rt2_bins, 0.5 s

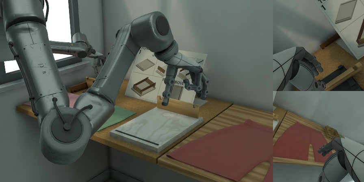R 473 -382 323, 0 0 -100, 100 0 0, 104, tips 9 -10 133, 26 112 135, 7 113 135, -11 44 72. L 550 629 120, 6 3 -100, -88 -46 -6, 24, tips 15 -30 134, 26 -70 135, 7 -70 136, -11 -43 71. Base. Camera -22 -1187 672, 38 87 -33, 91 -40 -2

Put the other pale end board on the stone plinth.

0 128 128 128 128 128 128 0 128 128 128 128 128 128 128 128 128 128 128 128 113 119 126 146 95 127 197 128 128 128 128 128 128 128 128 128 128 128 128 128 128 128
